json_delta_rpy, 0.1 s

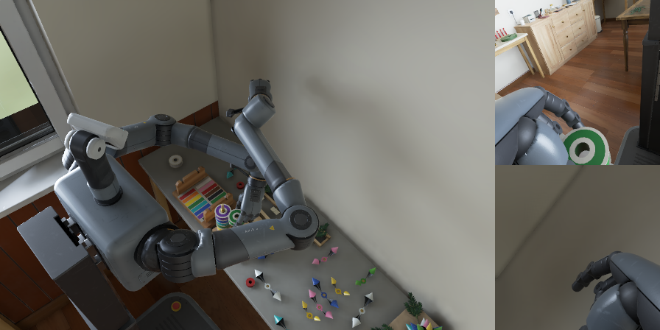R 630 78 518, 33 29 -90, 65 62 44, 48, tips 17 2 124, 27 90 125, 6 44 75, -13 40 66. L 388 -85 246, -27 24 -93, 65 76 1, 35, tips 16 -10 124, 26 -78 125, 6 -45 63, -14 -43 56. Camera -105 -657 1479, 43 45 -78, 72 -69 -1

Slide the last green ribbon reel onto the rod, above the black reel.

{"left": {"position": {"x": 0.1, "y": 0.1, "z": -4.0}, "grip": 0.20}}
